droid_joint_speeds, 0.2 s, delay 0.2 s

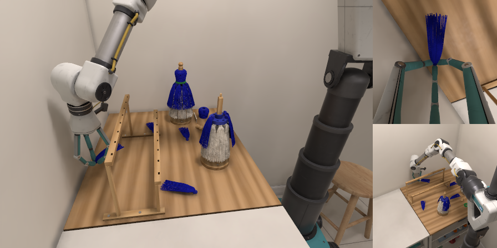R joints 24 93 -79 73 106 -45 -63, 152 -830 65, -13 -7 -99, 78 61 -15, 7, tips 0 -11 198, 9 6 199, -7 4 198. Torso joints 530. Base. Camera 686 -509 518, -87 -3 -49, -4 100 1

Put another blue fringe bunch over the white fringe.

[0.09, 0.17, 0.36, 0.19, -0.23, -0.79, 0.05, 1.00, 0.000, 0.000, 0.000, 0.000, 0.000, 0.000, 0.000, 0.000, 0.000, 0.000, 0.000, 0.000, 0.00]
